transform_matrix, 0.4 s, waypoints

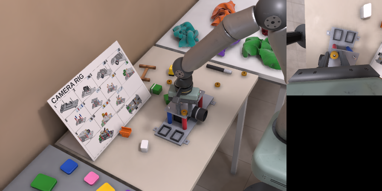R 433 139 109, 0 0 -100, 96 28 0, 33. Base. Camera -24 941 1063, 47 -57 -68, -83 -55 -10
matrix: -0.278 0.960 -0.001 0.433 0.960 0.278 0.002 0.139 0.002 -0.001 -1.000 0.109; gripper: 0.033
base: 0.000 0.000 0.000

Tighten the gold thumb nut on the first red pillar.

matrix: -0.795 0.607 -0.001 0.434 0.607 0.795 0.000 0.139 0.001 -0.001 -1.000 0.109; gripper: 0.000
